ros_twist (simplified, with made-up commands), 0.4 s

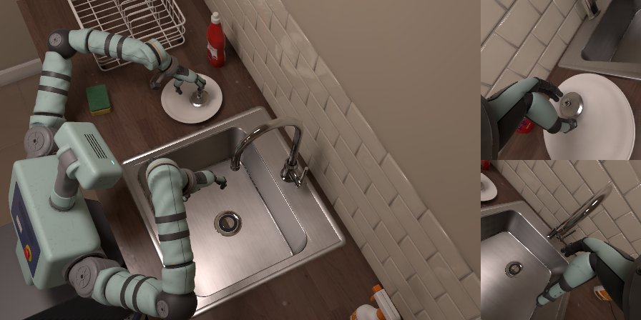R 479 -184 391, 0 0 -100, 100 0 0, 81, tips 13 -10 103, 18 89 104, 3 90 105. L 613 226 233, 0 0 -100, -94 35 0, 49, tips 13 -13 104, 18 -75 104, 4 -74 104. Camera 247 -764 1689, 24 42 -88, 89 -45 3

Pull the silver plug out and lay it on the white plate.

right_twist: {linear: {x: -0.001, y: 0.000, z: 0.000}, angular: {x: 0.00, y: 0.00, z: 0.00}}
right_gripper: {position: 0.081}
right_thumb: {thumb_x: 0.000, thumb_y: 0.000, thumb_z: 0.000}
right_index: {index_x: 0.000, index_y: 0.000, index_z: 0.000}
right_middle: {middle_x: 0.000, middle_y: 0.000, middle_z: 0.000}
left_twist: {linear: {x: -0.105, y: 0.039, z: 0.145}, angular: {x: 0.00, y: 0.00, z: 0.00}}
left_gripper: {position: 0.042}
left_thumb: {thumb_x: 0.000, thumb_y: 0.000, thumb_z: 0.000}
left_index: {index_x: 0.000, index_y: 0.024, index_z: 0.003}
left_middle: {middle_x: 0.000, middle_y: 0.015, middle_z: 0.002}
